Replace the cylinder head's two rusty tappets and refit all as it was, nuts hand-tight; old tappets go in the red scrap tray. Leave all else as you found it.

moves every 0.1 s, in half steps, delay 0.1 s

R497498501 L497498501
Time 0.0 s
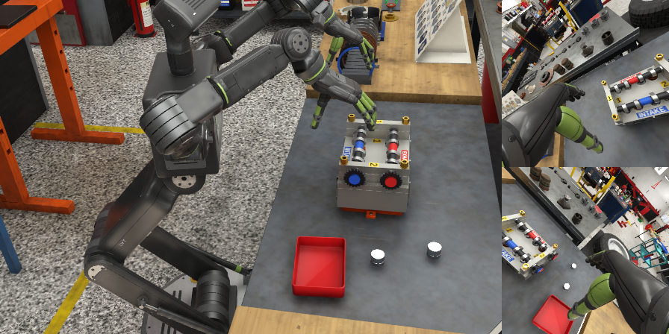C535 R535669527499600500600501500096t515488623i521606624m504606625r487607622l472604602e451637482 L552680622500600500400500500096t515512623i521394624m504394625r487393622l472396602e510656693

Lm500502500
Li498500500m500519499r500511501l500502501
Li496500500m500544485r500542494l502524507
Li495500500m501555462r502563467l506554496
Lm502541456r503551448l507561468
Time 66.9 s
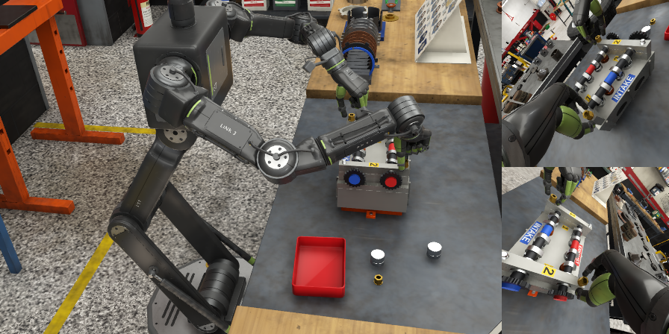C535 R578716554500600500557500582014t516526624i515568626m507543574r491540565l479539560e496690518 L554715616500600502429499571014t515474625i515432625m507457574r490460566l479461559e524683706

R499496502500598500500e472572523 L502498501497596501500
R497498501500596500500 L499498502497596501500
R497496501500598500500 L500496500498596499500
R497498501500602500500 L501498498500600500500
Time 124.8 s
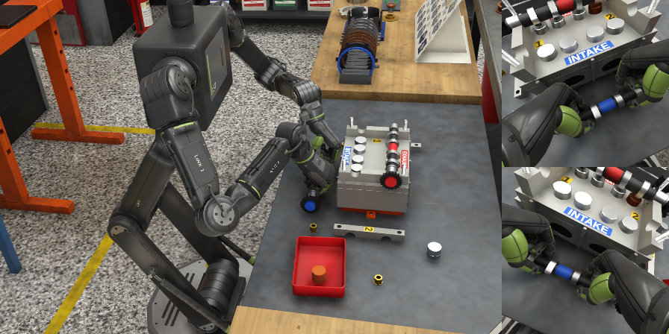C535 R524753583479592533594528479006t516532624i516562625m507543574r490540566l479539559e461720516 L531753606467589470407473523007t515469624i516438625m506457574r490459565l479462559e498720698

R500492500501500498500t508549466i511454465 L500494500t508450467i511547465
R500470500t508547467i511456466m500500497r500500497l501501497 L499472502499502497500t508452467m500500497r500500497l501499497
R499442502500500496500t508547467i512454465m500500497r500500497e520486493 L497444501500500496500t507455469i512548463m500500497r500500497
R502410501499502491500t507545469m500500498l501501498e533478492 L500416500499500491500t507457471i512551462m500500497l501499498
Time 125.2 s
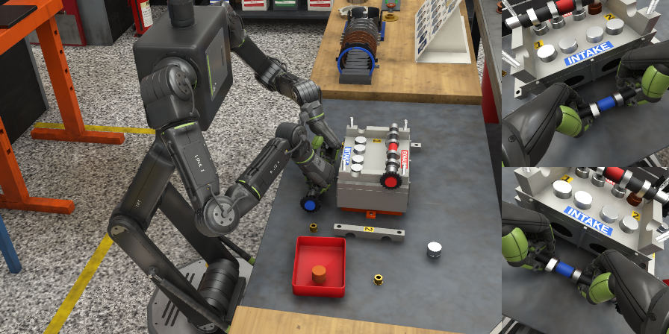C535 R524750583479592532594528479000t516538622i516560623m507545568r490540562l479540556e463719516 L531750606467590470407474524000t516461621i515437624m506456569r490460562l479461556e500720697

R503386497501502487500m500501498r500500497l500500498 L503396499498500489500t507459472m500500498r500500497l500500498
R508378495501500481500 L510384497496498483500i512550463m500499498l500500498e550474483
R517382494501500477500t508541472i511455468m500499499r500501497l500500498 L517384496496498477500e554470478
R531390491500500472500t507539474i510456470m500498499l500501498 L531392493498498473500t507459471m500501498r500499498l500499498e553468474
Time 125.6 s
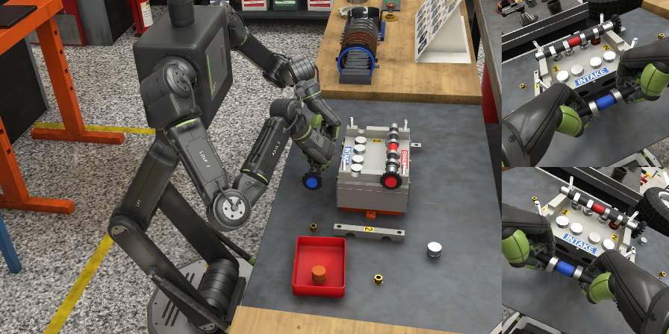C535 R526728583490595531596517479000t515540622i516559623m507547564r490540559l479540553e472714515 L533729606477592469404484524000t515460621i516438623m506454564r490460559l479460553e509714693

R548400487499500470500t507538475i510457471 L547402488496498473500
R568426479500500472500i510458472r499501499 L567424483496500473500
R582452476501502475500t507538476l500501499 L583450479497500475500i512548464r499499499l500499499
R580494477502502479500t506537476i509459473r500501499 L582492478497498480500
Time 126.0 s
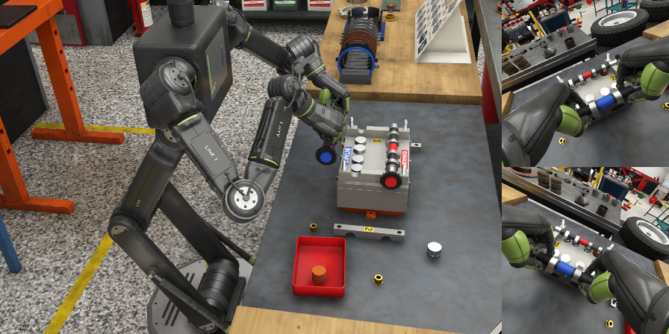C535 R539711579509595530598497480000t515539622i516559623m507547563r490541557l479541552e479708514 L545711603496595469403504524000t515460621i516439623m506454563r490459557l479459551e519707688

R567528481500500483500 L569528484495498485500
R539546487500500489500t506537477i509460474r500501499 L540548492495500490500i512548465r500499499
R512544496 L513546499
R498526499501502496500 L499528502497498497500
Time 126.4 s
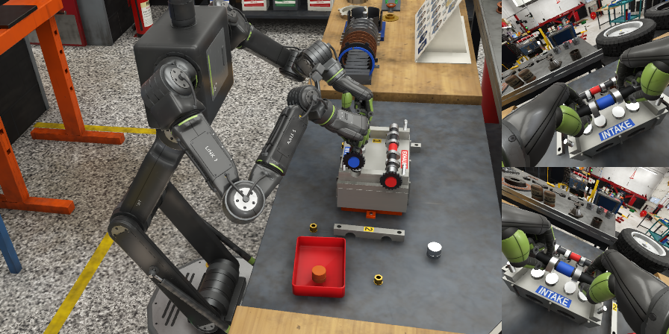C535 R552718576518594529597488480000t515539622i516559623m507546563r490542556l478542551e475711514 L558717599505595468404513524000t515460621i516440623m506454563r490458556l478458551e516710689

hold
R498498499
R498498499503500499500t506536478i509461475r500501500
hold
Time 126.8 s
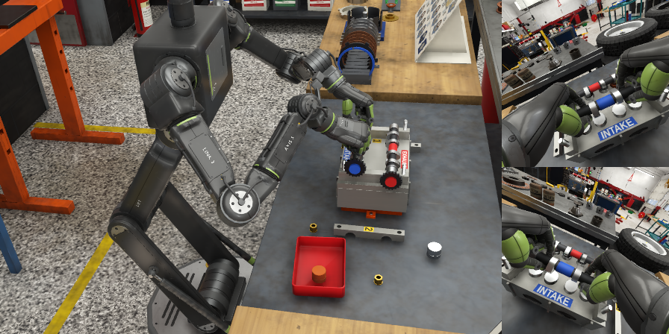C535 R552720576519594529597487480000t515539622i516558623m507546563r490542556l478542551e474711514 L558719599506595468404514523000t515460621i516440623m506454563r490457556l478458551e515711689

hold
R494506500504500512500 L495510502499500513500
R494518500505500521500 L495522502500498522500
R496520500504500517500i509462476 L497524503500498517500
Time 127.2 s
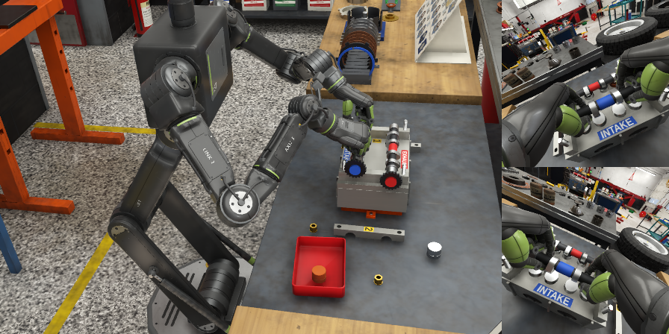C535 R552722576514594530598492480000t515539622i516558623m507546563r490543556l478542551e475711515 L558721599501595469403508523000t515460621i516440623m506454563r490457556l478458551e516711688

R497518501 L497520503
R496514500e491502495 L497516503
R496510500t506536479e491502495 L497512503
R496504499e494502498 L497506501
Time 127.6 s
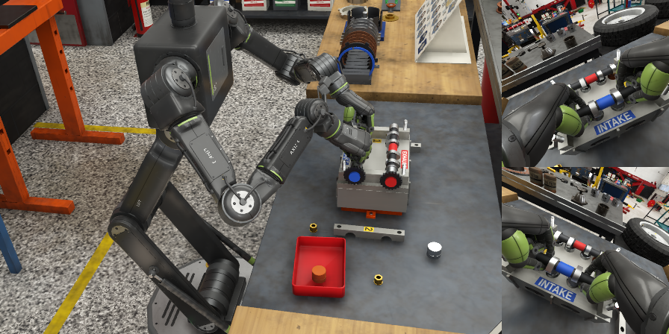C535 R552727576509595531598498480000t515539622i516558623m507546563r490543556l478542551e474712514 L558726600496595469403503523000t515460621i516440623m506454563r490457556l478458551e514712688

R498508499t504528486i506470484m500499500e496504499 L497506501t505467481i508539477m500501500
Rt501510496i502489496m500499500 Lt502488495i503515495m500500501e500498504
R496504500t500499500i500502500m500500501 L497506501t500501500i500499500m500500501
R496506500t500498499i500504500m500500501 Lt500502500i500496500
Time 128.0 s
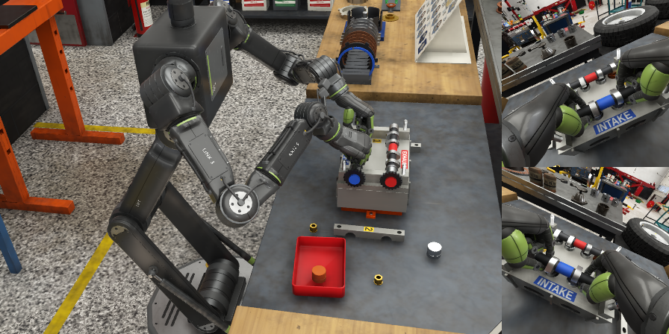C535 R552728576509595531598497480000t515537622i516558623m507546563r490543556l478542551e474712514 L558727600497595469403504523000t516462622i517440623m506454562r490457556l478458551e514712689

Rt500496499i500505500 L496506500t499503499i499494500
Rt500487501i499511501m500500503r500498503l500498504 Lt500512501i499489501m500500504r500500503l500501504
Rt500485502i499512502m500498506r500497504l500499503 Lt500515502i499490502m500502506r500501504l500501503
Rt500491502i499506501m500497511r500498506l501498506 Lt500511503i499496502m500503511r500502507l501502505
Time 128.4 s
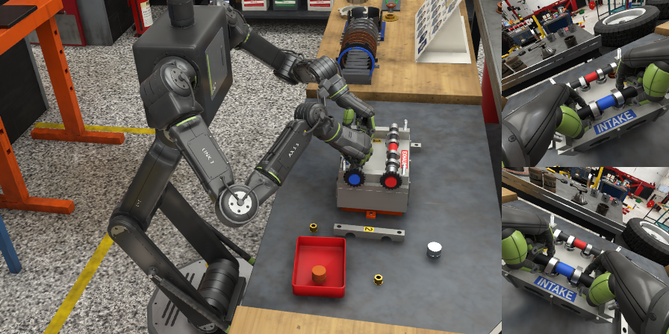C535 R552728576510595531598497480013t515528622i516567624m507547564r490542558l478541553e474712514 L558727600497595468403504522013t515470622i515431624m506453564r490458558l478459553e514712689

Ri500500501m499498509l500499503 Lt500504501i500501501m500502509r500501504l500500503
Rm499501509l500500503 Lm500499509r500499504l500500503
Ri500499500m499501511r500500502l500500502 Lt500499500m500500509r500500502l500500503
R499504502m500500511r500500502 L499502497m500499509r500500502l500500502
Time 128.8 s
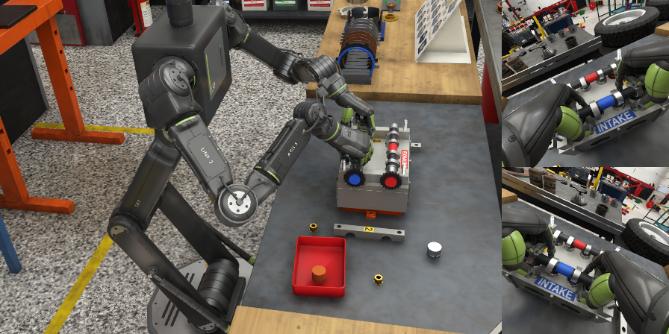C535 R551727576510594531598496480019t515522624i515571625m506543570r490540563l478540557e474712514 L558727600497595468403505522020t515477624i515429625m506456571r490458563l478460557e514712689

R499482502m500501510r500500502 L498478499m499499510l501500501
R509458499500500500500t500501500i500499500m500501503r500500502l501500502 L506452496500500500500t500499500i500502500m500499503r500501502l501501501
R533438493500500494500t501510498i501490498m500500496r499500500l501500500 L524432492498500495500t500493499i500507499m500500497r500501500l501501500
R557438486498500489500t502521494i503479494m500500495r500500497l501500498 L546436488495502490500t500499500i499500500m500500496r500501501l500501501
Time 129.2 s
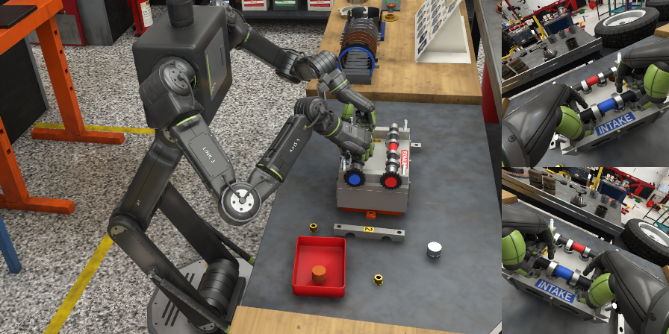C535 R554721576511595531598496479018t515523624i515570625m506543578r490540565l479539559e478709515 L559720599497595468403505522018t515477624i515430625m506456578r490459565l479461559e518709687

R583454481496500483500t500502500i500498500r500500501l500499500 L577460483496502483500t500501500i500498500m500500498
R590480479496502481500t499491502i498510502l500500501 L590488479495502481500m500500499
R564510484499502487500r500500502l500500502 L575512484496500488500
R533524492498500493500r500500501 L547518490497500492500
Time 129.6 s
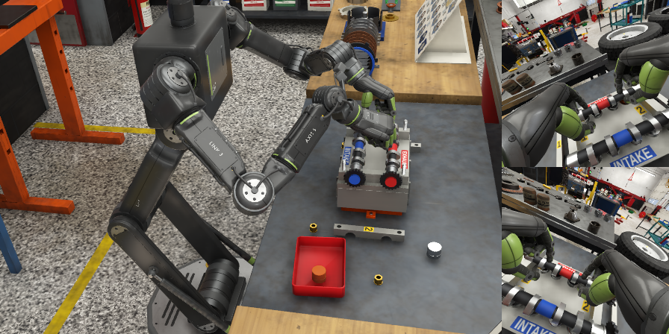C535 R571714572521593529597485479012t515527623i516566625m506543575r490540566l479539559e484705517 L576714595507593465404516523018t515476624i515430625m506456575r490460566l478461560e522706682

R510518497 L517510494
hold
hold
L499498502
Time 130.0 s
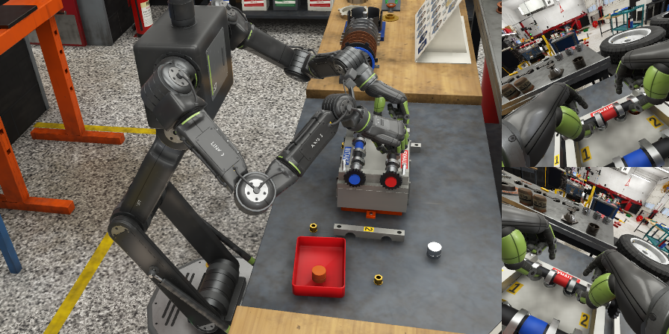C535 R574717571523593529596483479019t515523624i515570625m506543575r490540566l479539560e484706518 L580716594509593464404518523018t515476624i515430625m506456575r490460566l478461560e522706682

R500504500 L501506503
R500518500 L499520502502500501500e499500504
R497530501 L497532501504500500500
R497532501 L497532501
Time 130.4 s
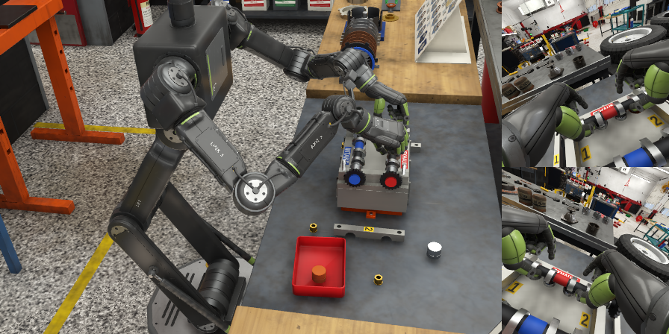C535 R574720571523593528596483479019t515523624i515570625m506543575r490540566l479539560e483708518 L581719595509593465404518523018t515476624i515430625m506456575r490460566l478461560e521706683

R497528501t500509500i500492500 L498528499t500491500i500508500
R497518501t500512500i501490500 L498518499t500489500i500511500
R497510501t500507500i501492500 L497510501t500497500i500504500
Rt502519494i503482494m500500498r500500498l500500499 Lt502482494i503517494m500500498r500500498l501499498
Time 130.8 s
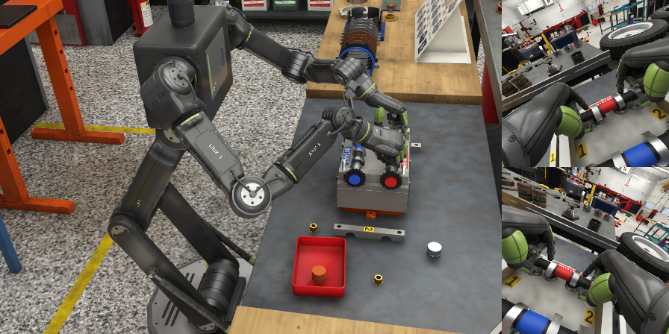C535 R574725571523593529596483479008t515531624i515564625m506543574r490540566l479539560e481710519 L580724595509594466404518523009t515470625i515437626m506456575r490460566l478461560e520708683

Rt505538481i507463480m500500497r500500497l500500497 Lt505463481i507535480m500500497r500500497
R497498501t508551465i511452463m500500497l501500497 Lt508449465i511547464m500500497l501500497
Rt508549466m500500497r500500497 Lt507451467i510546465m500500497r500500497l501500497
R497496501498500499500t508550465i512451462m500500497r500500497l501501498 Lt508451466i511547464m500500497r500500497
